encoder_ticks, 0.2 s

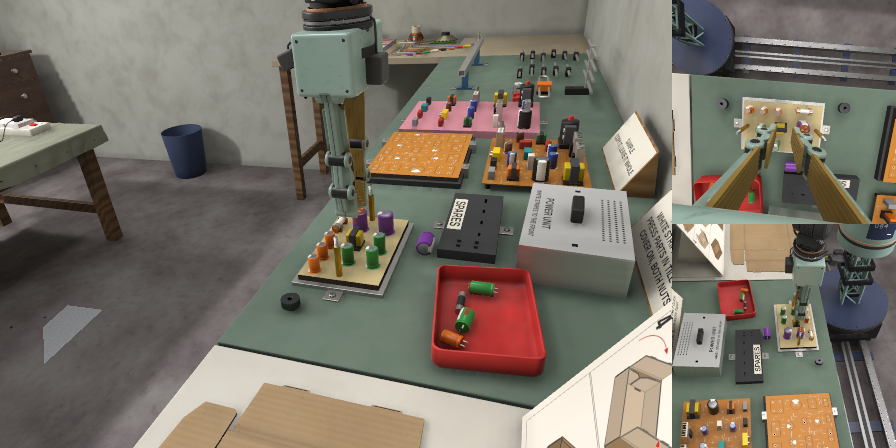R joints 37 45 108 -1 27 -121, 625 -443 100, 0 0 -100, 100 -8 0, 30. Torso joints 160. Camera -7 -659 417, 82 32 -48, 32 -94 -9
2464,2558,3281,2042,2355,667,30,160

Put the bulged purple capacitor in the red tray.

2454,2566,3258,2051,2366,464,30,160
